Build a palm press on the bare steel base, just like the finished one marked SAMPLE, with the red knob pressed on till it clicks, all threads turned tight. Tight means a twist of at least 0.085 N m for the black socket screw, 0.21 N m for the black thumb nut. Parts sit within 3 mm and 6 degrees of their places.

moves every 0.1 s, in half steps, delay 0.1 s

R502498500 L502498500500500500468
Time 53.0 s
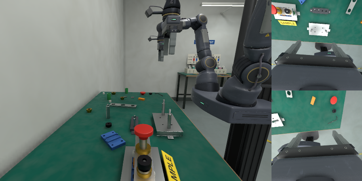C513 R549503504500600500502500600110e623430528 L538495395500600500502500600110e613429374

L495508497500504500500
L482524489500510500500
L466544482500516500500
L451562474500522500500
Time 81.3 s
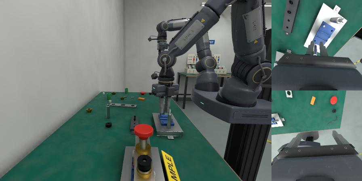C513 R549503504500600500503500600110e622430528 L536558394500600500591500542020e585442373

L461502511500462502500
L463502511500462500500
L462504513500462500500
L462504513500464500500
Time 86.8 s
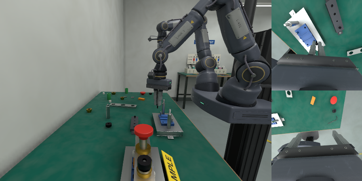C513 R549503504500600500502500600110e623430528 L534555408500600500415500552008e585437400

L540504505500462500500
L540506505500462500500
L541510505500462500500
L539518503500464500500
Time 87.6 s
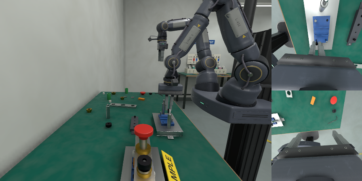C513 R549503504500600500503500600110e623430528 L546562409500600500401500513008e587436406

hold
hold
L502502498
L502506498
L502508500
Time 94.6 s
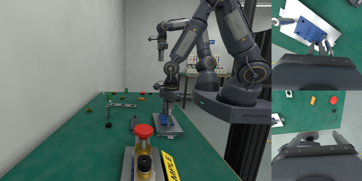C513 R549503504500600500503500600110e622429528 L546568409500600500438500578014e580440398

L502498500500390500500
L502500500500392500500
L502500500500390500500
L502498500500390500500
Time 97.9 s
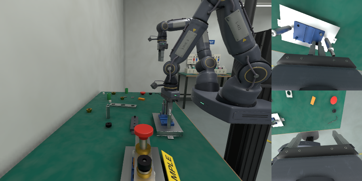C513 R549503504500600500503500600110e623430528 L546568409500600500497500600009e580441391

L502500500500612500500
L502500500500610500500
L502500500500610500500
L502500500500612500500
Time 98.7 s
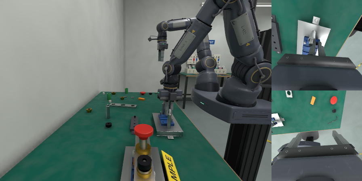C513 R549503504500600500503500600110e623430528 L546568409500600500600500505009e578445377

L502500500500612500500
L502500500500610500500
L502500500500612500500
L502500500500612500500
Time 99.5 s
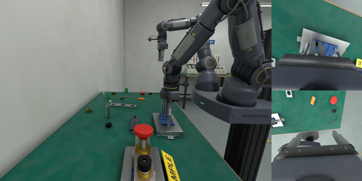C513 R549503504500600500502500600110e623430528 L546568409500600500520500402009e576452366

hold
L502500500500498500510
L502500500500498500506
hold
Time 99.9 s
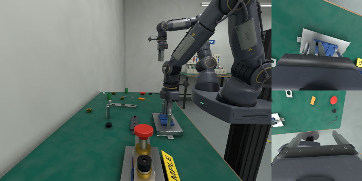C513 R549503504500600500502500600110e623430528 L546568409500600500520500402009e576452366

hold
L502498500500494500500
L502498500500456500500
L500498500500412500500
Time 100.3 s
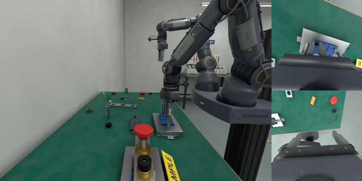C513 R549503504500600500503500600110e623430528 L546568409500600500526500403015e576452366

L500498502500392502500
L502498500500390502500
L502500500500392500500
L502500500500388500500
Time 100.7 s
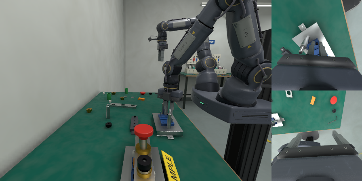C513 R549503504500600500503500600110e623430528 L546568409500600500586500449015e577448371

L502498500500388500500
L502498500500390500500
L502498500500390500500e501490526
L502498500500392500500
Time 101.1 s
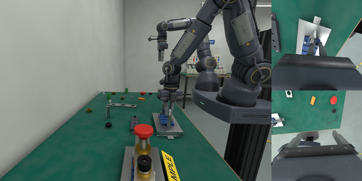C513 R549503504500600500503500600110e623430528 L546568409500600500596500528015e578445378

L502500500500388500500
L502500502500390500500
L502498500500390500500
L502498500500390500500
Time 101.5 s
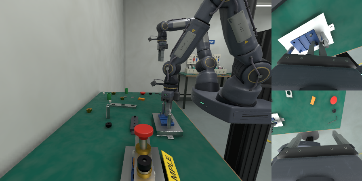C513 R549503504500600500503500600110e623429528 L546568409500600500545500589015e579442385

L502500500500386500500
L500500500500388500500
L502498500500390500500
L502498500500388500500
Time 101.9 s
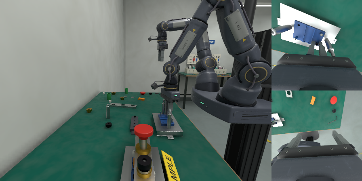C513 R549503504500600500503500600110e623429528 L546568409500600500464500593015e579440393

L502498500500390500500
L502500500500392500500
L502500500500388502500
L502500500500388500500
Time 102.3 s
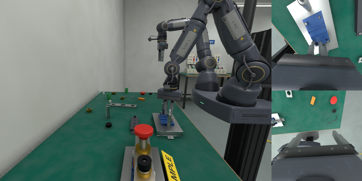C513 R549503504500600500503500600110e623429528 L546568409500600500407500537015e581440402

L502498500500390500500
L502498500500392500500
L502498500500392500500
L502500500500390500500
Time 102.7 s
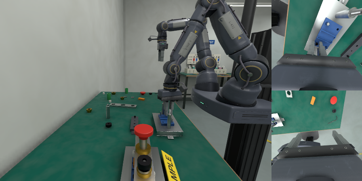C513 R549503504500600500503500600110e623429528 L546568409500600500409500458015e582440412

L500500500498390500500e504510546
L502500498500398500500
L502498498500436500500
hold
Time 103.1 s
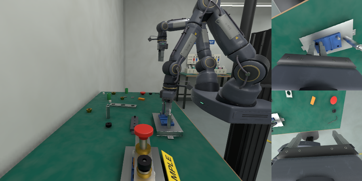C513 R549503504500600500503500600110e623430528 L546568409500600500464500407015e583442421

hold
L502500500500500500500
hold
hold
L502498500500502502485
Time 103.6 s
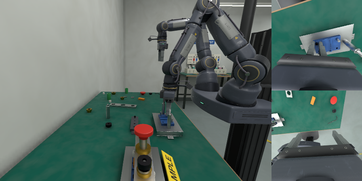C513 R549503504500600500502500600110e623430528 L546568409500600500468500405015e583442423

hold
L502500500500500500500
hold
hold
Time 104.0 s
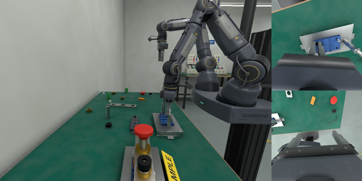C513 R549503504500600500503500600110e623430528 L546568409500600500468500405009e583442422

hold
L502500500500508500500
L502500500500546500500
L502500500500586500500
L502500500500606500500
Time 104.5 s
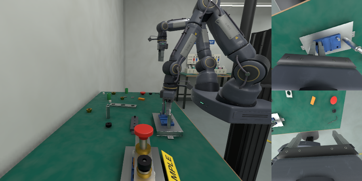C513 R549503504500600500502500600110e622430528 L546568409500600500455500411008e583441421

L502500500502612500500
L502500500502614500500
L502500500500612500500
L502500500500612500500
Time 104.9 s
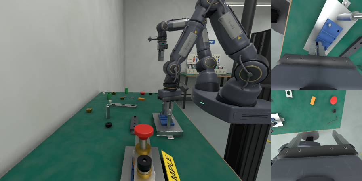C513 R549503504500600500502500600110e623430528 L546568409500600500405500470008e582440411

L502500500502608500500
L502500500502610500500
L502500500500612500500
L502500500500610500500
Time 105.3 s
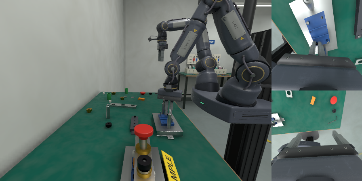C513 R549503504500600500502500600110e623430528 L546568409500600500413500550008e581439402

L502500500500612500500
L502500500500610500500
L502500500500612500500
L502500500500608500500
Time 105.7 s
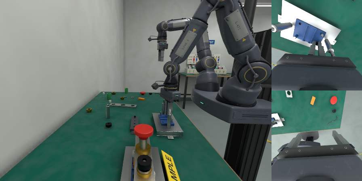C513 R549503504500600500502500600110e623430528 L546568409500600500488500599008e579441391

L502500500500610500500
L502500500500612500500
L502500500500612500500
L502500500500610500500
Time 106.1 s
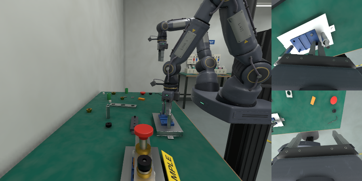C513 R549503504500600500502500600110e623430528 L546568409500600500556500583008e579442385

L502500500500610500500
L502500500500610500500
L502500500500612500500
L502500500500612500500
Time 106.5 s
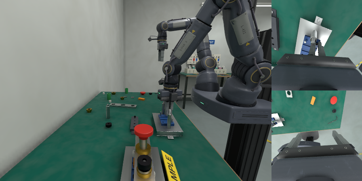C513 R549503504500600500503500600110e623430528 L546568409500600500599500516008e578445377

L502500500500612500500
L502500500500612500500
L502500500500610500500
L502500500500610500500
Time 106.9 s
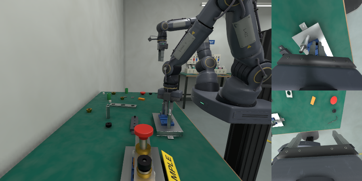C513 R549503504500600500503500600110e623430528 L546568409500600500578500438008e577449370

L502500500500604500500
L502500500500566500500
L502500500500526500500
hold
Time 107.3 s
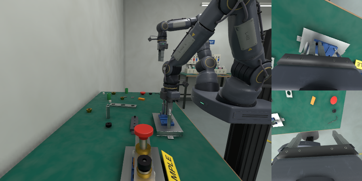C513 R549503504500600500502500600110e623430528 L546568409500600500522500402008e576452365

hold
L502500500500498500510
L502500500500498500506
hold
hold
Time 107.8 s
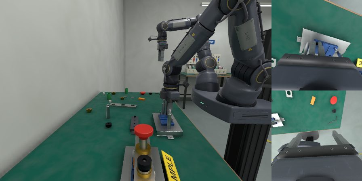C513 R549503504500600500502500600110e623430528 L546568409500600500520500402018e576452365

L500498500500494500500
L500498500500456500500
L502498500500412500500e501490516
L502498500500394500500
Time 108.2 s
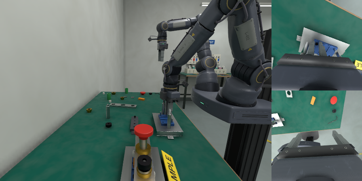C513 R549503504500600500502500600110e623430528 L546568409500600500533500406014e576451366

L502500500500388500500
L500498502500390500500
L502498500500390500500
L502498500500388500500
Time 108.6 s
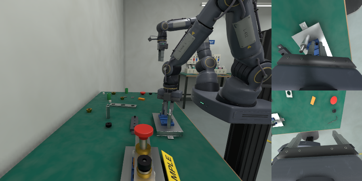C513 R549503504500600500503500600110e623429528 L546568409500600500591500458014e577448372

L502498500500390500500
L502498500498388500500
L502500500500388500500
L502500500500388500500
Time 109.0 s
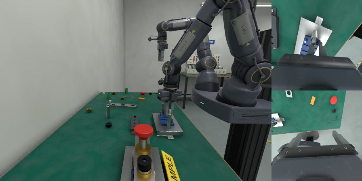C513 R549503504500600500503500600110e623429528 L546568409500600500593500538014e578444379

L502500500500390500500
L502498502500392500500
L502498500500390500500
L502498500500388500500
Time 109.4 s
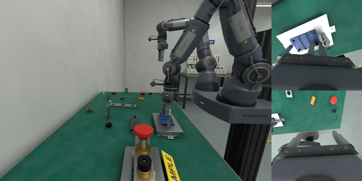C513 R549503504500600500503500600110e623429528 L546568409500600500525500597014e579441389

L500500500500388500500
L502500500500388500500
L502498500500392500500
L502498500500390500500
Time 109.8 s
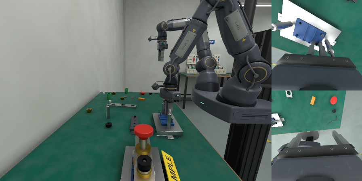C513 R549503504500600500503500600110e623429528 L546568409500600500455500589014e580440395

L502498500500390500500
L502500500500388500500
L502500500500392500500
L502500500500390500500e505502538
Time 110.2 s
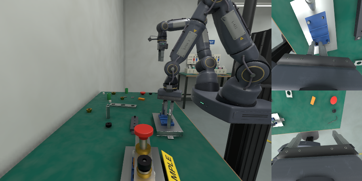C513 R549503504500600500503500600110e623429528 L546568409500600500402500518014e581440407

L502498500500390500500
L502498500500388500500
L502498500500388500500
L502500498498390500500
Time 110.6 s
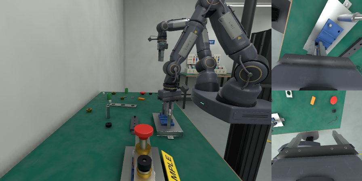C513 R549503504500600500503500600110e623430528 L546568409500600500414501448014e582440413

L502500498498396500500
L500500500500436502500
L502500500500478502500
hold
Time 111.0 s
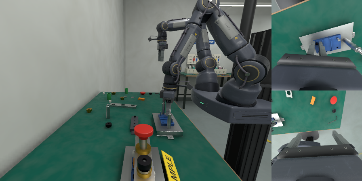C513 R549503504500600500503500600110e623430528 L546568409500600500468500405014e583442423

hold
L500498500500502500486
hold
hold
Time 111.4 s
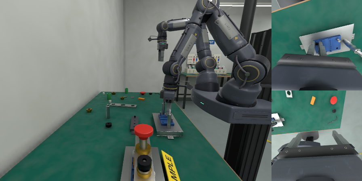C513 R549503504500600500503500600110e623430528 L546568409500600500468500405014e583442423

hold
L502500498500508500500
L504500497500544500500
L504500497500586500500
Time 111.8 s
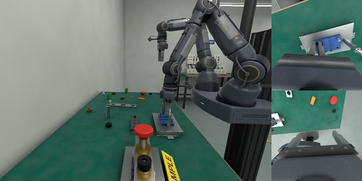C513 R549503504500600500503500600110e623430528 L546568409500600500462500407009e583442423

L504500497500608500500e492490445
L502500498500612500500
L502500498500612498500
L502500498500610498500
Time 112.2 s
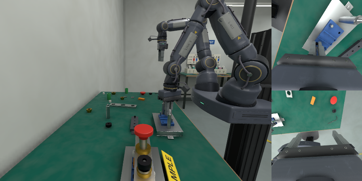C513 R549503504500600500503500600110e623430528 L546568409500600500408500461009e582440413

L502500498500610500500
L502500498502614500500
L502500498500612500500
L502500498500612500500
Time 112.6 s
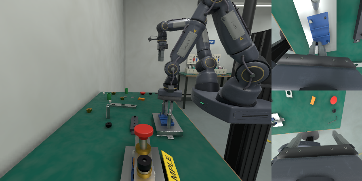C513 R549503504500600500502500600110e623430528 L546568409500600500409500540009e581440404

L502500498500612500500
L500500498500610500500
L500500498500612500500
L500500498500608500500
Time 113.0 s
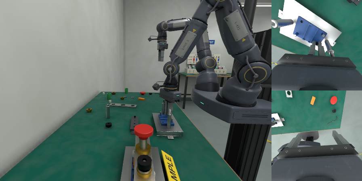C513 R549503504500600500502500600110e623430528 L546568409500600500469500595009e580440395

L500500498500608500500
L500500500500610502500
L500500500500610502500
L500500500500612500500
